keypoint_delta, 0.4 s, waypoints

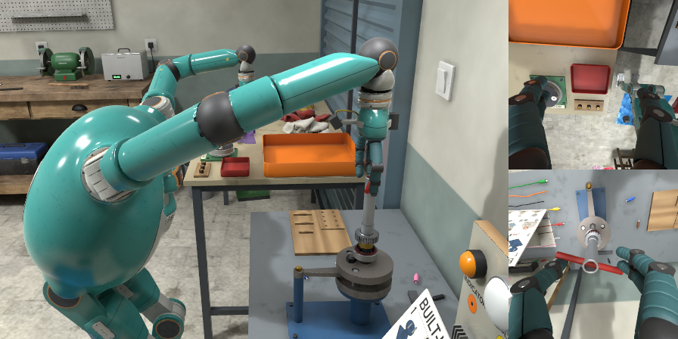R 219 365 821, 1 100 -1, 5 1 100, 71, tips 0 -46 146, 12 41 147, -12 44 147. L -35 473 1639, 1 100 0, 1 0 -100, 126, tips 0 75 145, 12 -74 147, -12 -74 147. Base. Camera 726, -1 38 92, 100 2 0

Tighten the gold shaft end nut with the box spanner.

R499499499502501526499499476t500519498i500489499m500486499 L499500500 B500500500
